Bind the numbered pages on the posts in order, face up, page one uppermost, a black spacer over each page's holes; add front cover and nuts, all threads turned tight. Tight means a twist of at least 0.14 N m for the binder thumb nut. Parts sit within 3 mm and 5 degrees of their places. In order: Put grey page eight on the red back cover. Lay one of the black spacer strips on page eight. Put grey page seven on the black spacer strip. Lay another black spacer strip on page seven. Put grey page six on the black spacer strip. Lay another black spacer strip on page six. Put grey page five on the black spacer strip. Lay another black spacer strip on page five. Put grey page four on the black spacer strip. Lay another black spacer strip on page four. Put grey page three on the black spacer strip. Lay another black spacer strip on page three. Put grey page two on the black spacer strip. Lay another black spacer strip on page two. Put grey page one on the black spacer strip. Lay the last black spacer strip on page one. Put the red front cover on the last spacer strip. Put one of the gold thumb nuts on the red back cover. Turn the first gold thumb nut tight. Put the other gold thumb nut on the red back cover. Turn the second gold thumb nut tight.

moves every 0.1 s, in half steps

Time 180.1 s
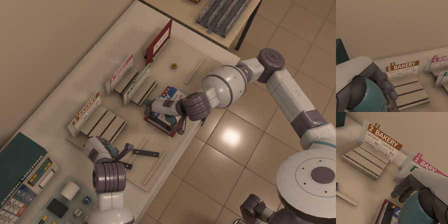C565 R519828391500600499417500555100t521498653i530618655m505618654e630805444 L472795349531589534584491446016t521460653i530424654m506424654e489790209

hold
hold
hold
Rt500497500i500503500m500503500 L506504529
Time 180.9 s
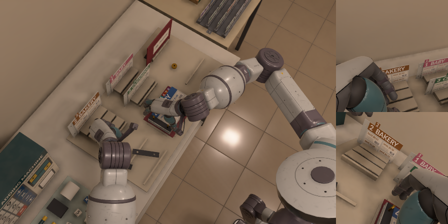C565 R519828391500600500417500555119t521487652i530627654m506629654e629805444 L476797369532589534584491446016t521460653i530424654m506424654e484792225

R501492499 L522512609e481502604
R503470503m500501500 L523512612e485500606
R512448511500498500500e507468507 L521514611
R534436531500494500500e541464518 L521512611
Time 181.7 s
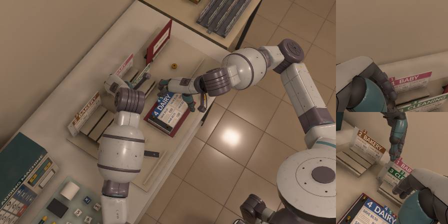C565 R536808406499600500412499548119t522486652i530629654m506630654e647796450 L485803415532589533583490446016t521460653i530424654m506424654e482791270

R571448564499488499500e594482515 L508526548
R571450562499490499500e591482510 L501518520
R568452559500490500500e587482506
R558460550500492500500
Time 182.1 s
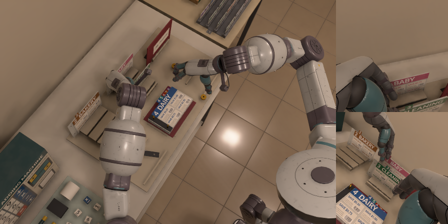C565 R549799417499600500409499542119t522486652i530629654m506630654e667792453 L486806419532589534584491446016t521460653i530424654m506424654e483793275

R543470539499494499500
R521484522
hold
hold
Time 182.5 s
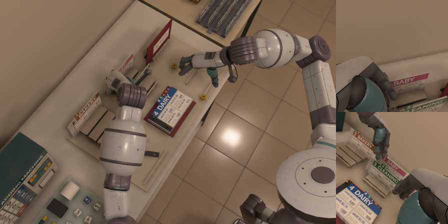C565 R555795423500600499408500539119t522486652i530629654m506630654e674791453 L486806419531589534584491446016t521460653i530424654m506424654e483793275

hold
L504516498
L506534497499502501500
L503544497
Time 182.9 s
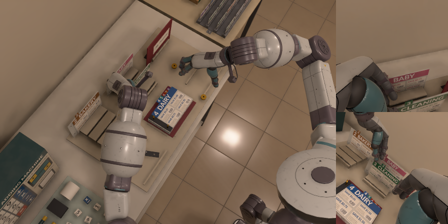C565 R555795423500600499408500539119t522486652i530629654m506630654e674791453 L486811419531589533583491446016t521460653i530424654m506424654e483795275

L500542500
L500540500
L501536501
L500522500
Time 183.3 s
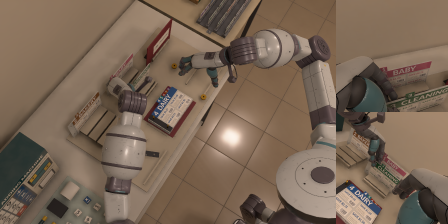C565 R555795423500600499408500539119t522486652i530629654m506630654e674791453 L486819419531589533583491445016t521460653i530424654m506424654e483799274

hold
hold
hold
Lt500496500i500503500m500503500
Lt500495500i500504500m500504500
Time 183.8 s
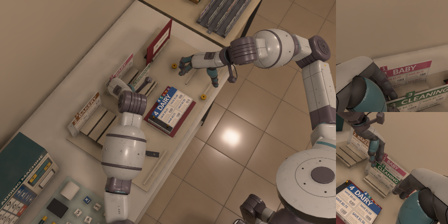C565 R555795423500600499408500539119t522486652i530629654m506630654e674791453 L486819419531589533583491446014t521459653i529424654m506425654e483800273

Lt500495500i500504500m500504500
Lt500495500i500505500m500504500
Lt500495500i500504500m500504500
Lt500495500i500505500m500504500
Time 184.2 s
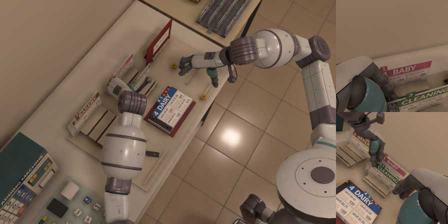C565 R555795423500600499408500539119t522486652i530629654m506630654e674791453 L486819419531589534583491446003t522453654i529430655m506430655e483800273

Lt500500499i500505500m500499500
Lt500496498i500501499m500501499
Lt501491497i500503498m500502498
Lt501486496i500505497m500504498
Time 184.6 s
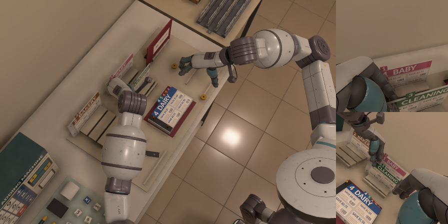C565 R555795423500600499408500539119t522486652i530629654m506630654e674791453 L486819419531589533583491446002t522453653i530431654m506430654e483800273

Lt501487496i500507497
Lm500505499
R490496491502498504500
R470490470505496513500
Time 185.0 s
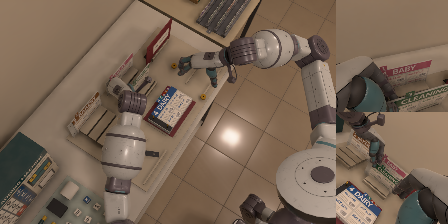C565 R553794421498600500408498538119t522486652i530629654m506630654e673791453 L486819419531589533583491446000t522451653i530431654m506430655e483800273

R449484449508492521500
R433480434511490526500e452506500
R426476427511488529500e445506499 L500490500
R424476426512488532500e437512495 L500472500
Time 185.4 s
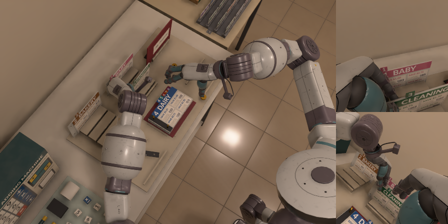C565 R540790410481598507407480532119t522486652i530629654m506630654e663792452 L486818419531589533583491446000t522451653i530431654m506430655e483799274

R433480434509490529500e443516494 L504454493500498494500
R448486447507492522500e456512495 L506440478495496485500
R467492465505494515500 L509446463489494476500
R487496485 L510464453486494471500
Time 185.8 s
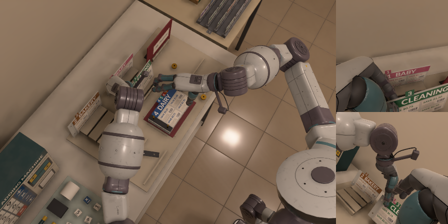C565 R527786398464593511410463524119t522486652i530629654m506630654e653794451 L488807413541586530583478449000t522451653i530431654m506431655e483794273

R497500497 L510482450486494468500
L510490450486492465500
L512490448486492465500e496492480
L510490447484492467500
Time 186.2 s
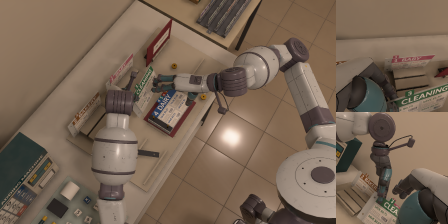C565 R527786398464593510410463524119t522486652i530629654m506630654e652795451 L492804402559577525578454457000t522451653i530431654m506431655e482793269

L510490447484492467500
L513492447484494467500
L513494447484494467500
L510492447486492465500
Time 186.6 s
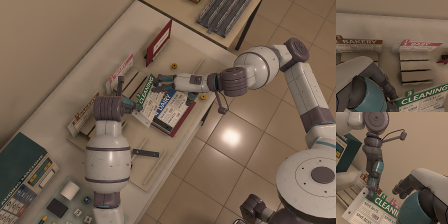C565 R527786398464593510410462524119t522486652i530629654m506630654e652795451 L495801390575563521566432468000t522451653i530431654m506431655e481794264

L510492447486492465500
L513494447483492465500
L513494447483494465500
L513494447484494467500
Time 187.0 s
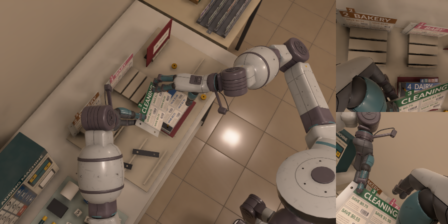C565 R527786398464593510410462524119t522486652i530629654m506630654e652795451 L498799380586547520551417478000t522451653i530431654m506431655e481797258

L513494447486492465500e500510465
L513494447486492465500e501510460
L513494453486494471500
L511496464490496478500
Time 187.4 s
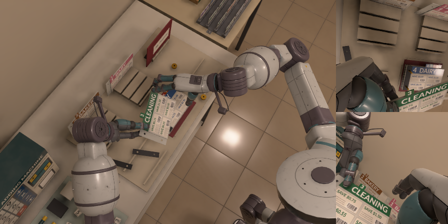C565 R527786398464593510410462524119t522486652i530629654m506630654e653795451 L501796369593529521531406490000t522451653i530431654m506431655e481799250

L506498478494498486500
hold
hold
hold
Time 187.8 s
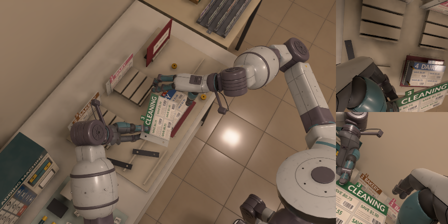C565 R527786398464593510410463524119t522486652i530629654m506630654e653795451 L502796367595524521526404493000t522451653i530431654m506431655e481800248

R492500482499498499500
R484502461496498499500
R475508445494496497500 L499502499500500497500t501489497m500504498
R467518438493496496500
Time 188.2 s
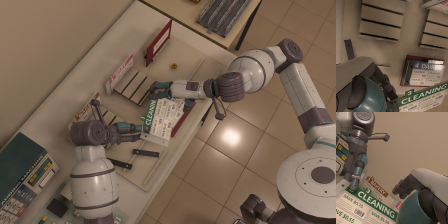C565 R523787389465593507409465523119t522486652i530629654m506630654e646795450 L502796367595523521525403493000t522451653i530431654m506431654e481800248

R466536448496496496500 L500500500500500500500
R470552468497498497500e468522490
R480550487
R487538496
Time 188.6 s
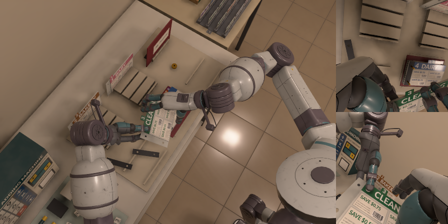C565 R518797383467594504409467523119t522486652i530629654m506630654e638799448 L502796367595523521525403493000t522451653i530431654m506431654e481800248

R494522500
hold
hold
hold
R499504501497498503500
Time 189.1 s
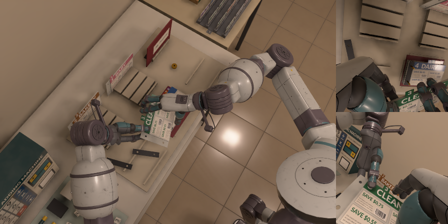C565 R517799383467594504409467523119t522486652i530629654m506630654e638801447 L502796367595523521525403493000t522451653i530431654m506431654e481800248

R497510500494500503500
R499512501493500505500
R497508500493500505500
R499504501
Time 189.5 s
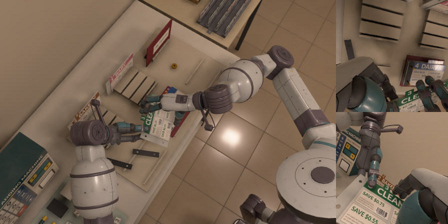C565 R516801383464593500410465524119t522486652i530629654m506630654e640805448 L502796367595523521525403493000t522451653i530431654m506431654e481800248

hold
hold
hold
Rt500503501i500496501m500496500
Rt500506501i500493501m500493500
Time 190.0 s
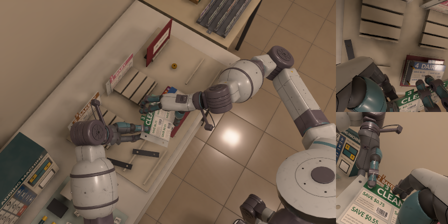C565 R516801383464593500410465524119t522486652i530629654m506630654e640805448 L502796367595523521525403493000t522451653i530431654m506431654e481800248

Rt500509501i500491500m500490500
Rt499502500i500503499m500490500 Lt500489496m501505497
Rt500504501m500501500
Rt500507502i500500501m500503500
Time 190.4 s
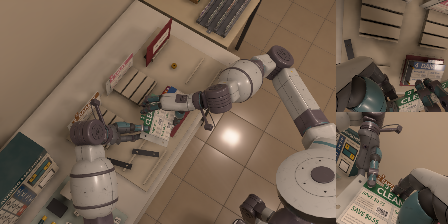C565 R516801383464593500410465524111t521491653i530625655m506620654e640805448 L502796367595523521525403493000t522451653i530431654m506431654e481800248

Rt500513503i499495502m500501501
hold
Rt501511501i500493501m500496500
Rt501511502
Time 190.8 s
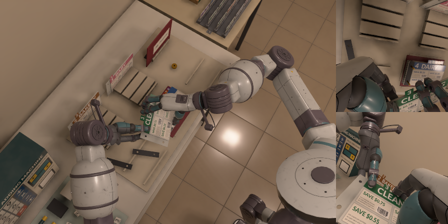C565 R516801383463593499410465524108t521495654i530624655m506622655e640805448 L502796367595523521525403493000t522451653i530431654m506432654e481800248

hold
Ri500496501
hold
Rt500506501i500499500m500499500
Rt500499500i500501500m500499500 Lm500504499
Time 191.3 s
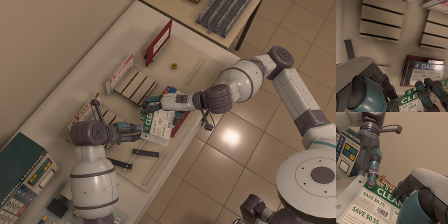C565 R516801383463593500410465524109t521493653i530622656m506621655e640805448 L502796367595523521525403493000t522451653i530431654m506432654e481800248

Rm500501500
hold
Rt500501500i500501499m500502500
Rt500499500m500502500
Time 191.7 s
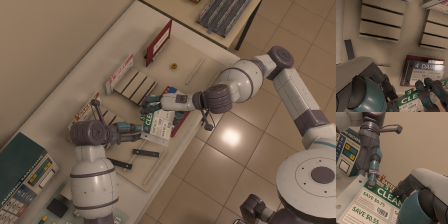C565 R516801383463593500410465524112t521491653i530623656m506623655e640805448 L502796367595523521525403493000t522451653i530431654m506432654e481800248

Rt500496499i500502500m500505500
Rt500495499i500506498m500507500
Ri500508498
Rt500499500i500505499m500503500
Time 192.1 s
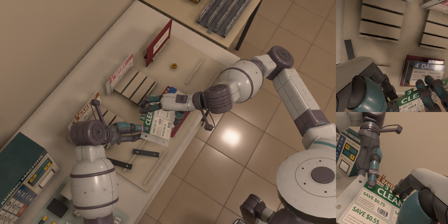C565 R516801383464593500410465524119t521486652i530629654m506629655e640805448 L502796367595523521525403493000t522451653i530431654m506432654e481800248

hold
hold
R497500500500498497500t500503501i500495501m500498500
R496500499498496496500t500506502i500492501m500494500
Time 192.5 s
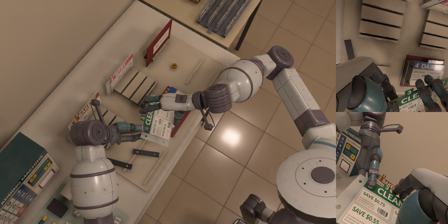C565 R516801383464593499409465524119t521486652i530628654m506629655e640805448 L502796367595523521525403493000t522451653i530431654m506432654e481800248

Rt500509502i500490501m500491500
Rt500511501i500495500m500490500
Rt500501500i500499500m500501500
Rt500504501i500497501m500502500
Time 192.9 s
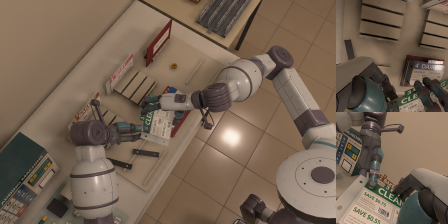C565 R516801383465594498409467523109t521492653i530621654m506622655e640805448 L502796367595523521525403493000t522451653i530431654m506432654e481800248

Rt500508502i500493501m499500500
R499500501t500511503i500492502m500498500
Rt501511502i500491501m500496500
Rt501512502
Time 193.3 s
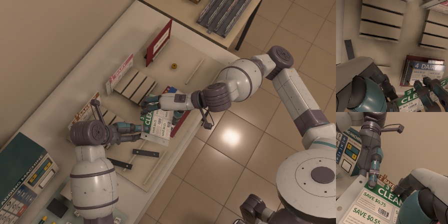C565 R516801383465594498409467523107t521493654i530620655m506621655e640805448 L502796367595523521525403493000t522451653i530431654m506432654e481800248

Ri499490501 Lt499492497i500506498m500503498
Lt500497499i500502499m500501499
L499500499t500501500i500499500m500499500
hold
L494500497i500499500m500499500
L474494493501500501500t500501500i500499500m500499500
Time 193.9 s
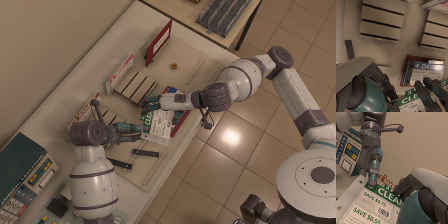C565 R516801383465594498409467523106t521494654i530620655m506621654e640805447 L501796366595523521525403493003t522453653i530429654m506430654e481800248

L453488487503502506500t500503500i500497500m500497500
L445486483506504514500t500507500i500494500m500494500
R501502501499500499500 L452488481510506525500
R509512517498506493500 L465488482514506532500i500498500
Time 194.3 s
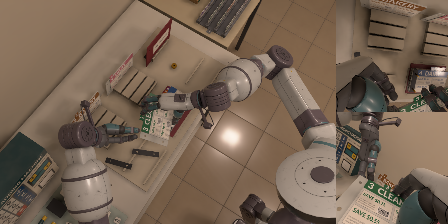C565 R516801383465594498409467523106t521494654i530620655m506621655e640805448 L492794364594529520532406489012t522458653i530425654m506426654e481797247

R519526536499514489500 L477488484516508533500
R528540552498520485500e529496507 L481492485513508533500
R533548565496524480500e533496508 L481494485513508533500
R535550572496526478500e531498507 L482496484514508532500
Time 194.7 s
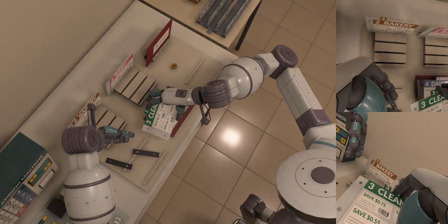C565 R522809394476597500410477536106t521494654i530620655m506621655e645804449 L485793360584551519555420476016t522460653i530424654m506424654e481794242

R536552570496528478500e530500506 L482496484514508532500
R533552568498528479500e526500504 L484494482514508532500t499500500
R531550564499526480500e523502505 L485494484514506532500
R522546547499518486500 L484494485514506532500
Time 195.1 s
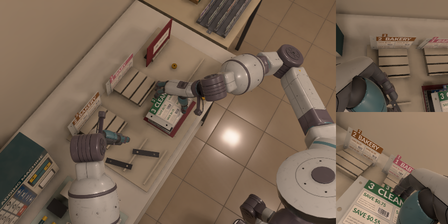C565 R530821408491600500416492554106t521494654i530620655m506621655e651805450 L481793356571568521570438464016t521460653i530424654m506424654e482793234

R511538526500510492500 L482494484514508532500
R506524511 L484496482513508531500
L484498482514508529500e510496453
R500498500501500499500 L485498484516508530500
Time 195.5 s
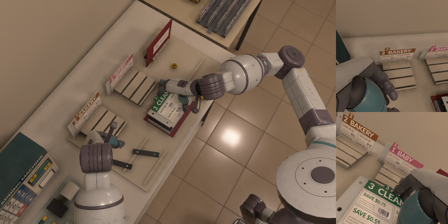C565 R532826412495600500419496558106t521494654i530620655m506621655e653807450 L477792354557579524579457456016t521460653i530424654m506424654e484793226

R499498499 L486496482514508532500
L486498482513506531500
Rt502511502 L487500485514506529500
L488510489512506522500
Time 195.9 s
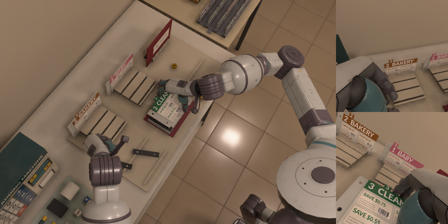C565 R532826412495600500419496558106t521494654i530620655m506621655e653807450 L473792350537588531583484447016t521460653i530424654m506424654e487793216

L492520490506504514500
L496516496503502506500
L499506499501500501500
hold
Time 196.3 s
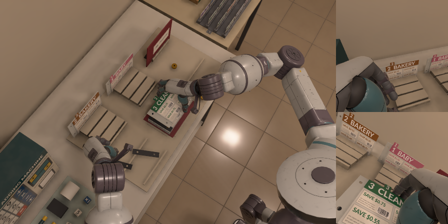C565 R532826412495600500419496558106t522494654i530620655m506621655e653807450 L471795349532589534583491445016t521460653i530424654m506424654e488795211

hold
R506502500499498501500t500510502 L500500500
R508508500497498503500
R508512500
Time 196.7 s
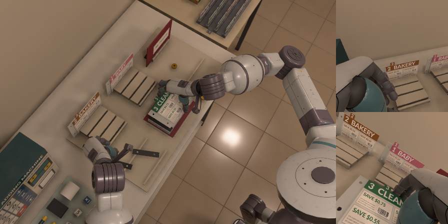C565 R532827412494600500418496557106t522493654i530620655m506621655e655807450 L471795349532589534583491445016t521460653i530424654m506424654e488795211

R503514500
R499514499
R499514499
R500512500
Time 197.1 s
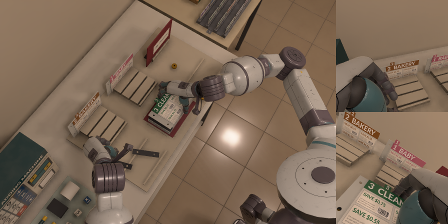C565 R533829412494600499418495557106t522493654i530620655m506621655e655809450 L471795349532589534583491445016t521460653i530424654m506424654e488795211

R500514500
R500514500
R500514500
R500510503t499511501
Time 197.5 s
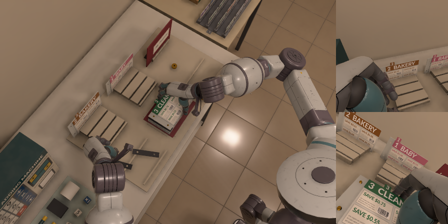C565 R533833412494600499418496557106t522493654i530620655m506621655e656811450 L471795349532589534583491445016t521460653i530424654m506424654e488795211

hold
R501502499
R501502496
R500506497501500499500
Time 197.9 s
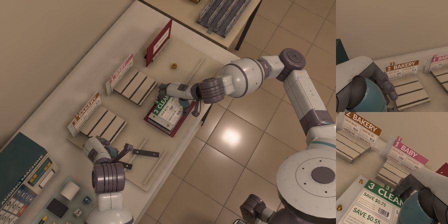C565 R533833412494600499418495557105t521494653i530620655m506621655e656811449 L471795349532589534583491445016t521460653i530424654m506424654e488795211

R499508501503500497500
R499506501503500497500
hold
hold
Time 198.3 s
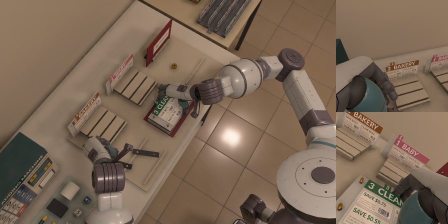C565 R533835412496600501418496557105t521494653i530620655m506621655e655811449 L471795349532589534583491445016t521460653i530424654m506424654e488795211

Rt500507502i500493501
Rt500502500i500498500m500499500
Rt500501500i500501500m500501500
Rt499500500
Rt500499500i500501500m500502500
hold
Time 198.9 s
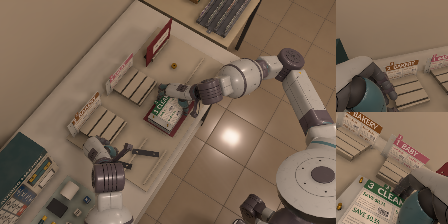C565 R533835412496600501418496557109t521492653i530622654m506622655e655811449 L471795349532589534583491445016t521460653i530424654m506424654e488795211

Rt500498500i500503500m500503500
Rt500495499i500507500m500506500
hold
Rt501498500i500502500
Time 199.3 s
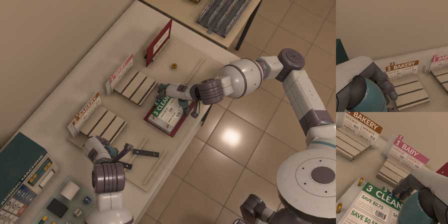C565 R533834412496600501418496557119t521487652i530629654m506628655e655811449 L471795349532589534583491445016t521460653i530424654m506424654e488795211

hold
hold
R500498500
Rt500501500
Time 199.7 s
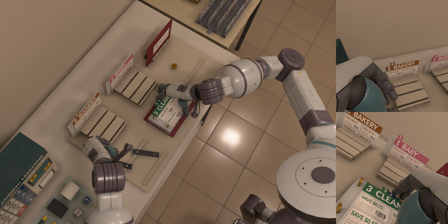C565 R533834412496600501418496557119t522487652i530628654m506628655e655811449 L471795349532589534583491445016t521460653i530424654m506424654e488795211

R500498500
R500498500
R500494500
R500482500e497486503
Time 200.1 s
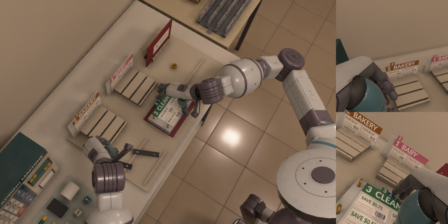C565 R533833412496600501418496557119t522488652i530628654m506628655e655811449 L471795349532589534583491445016t521460653i530424654m506424654e488795211

R500468500e496478504
R500458500
R500458500
R500472500
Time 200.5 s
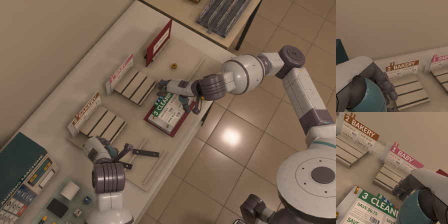C565 R533826412496600501418496557119t522488652i530628654m506628655e654806450 L471795349532589534583491445016t521460653i530424654m506424654e488795211

hold
hold
hold
R497490494500492500500t500505501i500496500m500497500 L482504516
R492482485503484500500t500509501i500493500m500493500 L463508534
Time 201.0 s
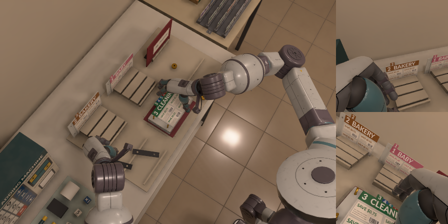C565 R533824411496600501417496555117t522489652i530626655m506627655e653806450 L470795350532589534583491445016t521460653i530424654m506424654e488795213

R486488477503474500500t500511501i500491500m500490500 L446514551e483506555
R483498471503466500500t500510500i500491500m500490500 L435518560e482502562
R483502468503464500500i500490500m500490500 L430518563
R484502467501462499500i500490500m500490500 L430518566
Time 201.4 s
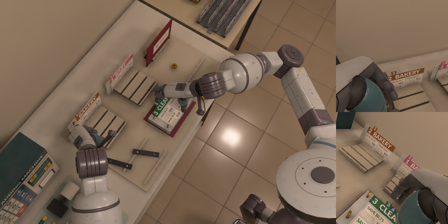C565 R529822406496600503407495535090t522503655i530614655m506615655e651805450 L457798362533589533583490445016t521460653i530424654m506424654e484797226

R484502467500462500500t500487498i500490500m500489500e491500498 L430516566
R484500467501462501500i500490500m500489500e491498498 L428516564
R483500468503464500500i500489500m500489500 L430516563
R483502468501464499500i500489500m500489500 L436518558
